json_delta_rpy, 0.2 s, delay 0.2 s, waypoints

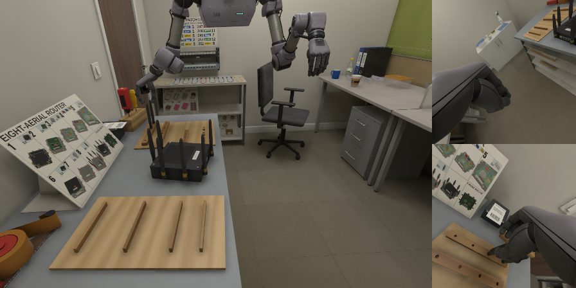R 287 -448 1048, 0 -1 -100, -13 -99 1, 31, tips 15 24 125, 23 70 125, 5 70 126, -11 40 66, -27 38 60. L 467 280 1167, 1 0 -100, -97 25 -1, 0, tips 14 -39 124, 21 -48 125, 5 -49 125, -11 -51 122, -29 -52 109. Base. Camera 1394 -258 1366, -88 11 -47, 14 99 -3

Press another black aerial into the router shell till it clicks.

{"right": {"position": {"x": -32.2, "y": -11.0, "z": 0.4}, "rotation": {"roll": 0.2, "pitch": 0.5, "yaw": 1.2}, "thumb": {"thumb_x": 0.1, "thumb_y": 0.3, "thumb_z": 0.0}, "index": {"index_x": -0.4, "index_y": 0.1, "index_z": 0.0}, "ring": {"ring_x": -0.2, "ring_y": 0.1, "ring_z": -0.6}, "little": {"little_x": -0.3, "little_y": 0.1, "little_z": -0.7}}, "left": {"position": {"x": 0.6, "y": -0.1, "z": 0.3}, "rotation": {"roll": 0.2, "pitch": -0.4, "yaw": -0.2}, "thumb": {"thumb_x": 0.8, "thumb_y": -3.0, "thumb_z": -1.0}, "index": {"index_x": 0.0, "index_y": -2.8, "index_z": -0.1}, "middle": {"middle_x": 0.0, "middle_y": 0.6, "middle_z": -0.6}, "ring": {"ring_x": -0.5, "ring_y": -0.7, "ring_z": 0.0}, "little": {"little_x": 0.0, "little_y": 0.2, "little_z": 0.0}}, "base": {"forward": 0.5, "left": 0.0, "turn_left": 0.0}}
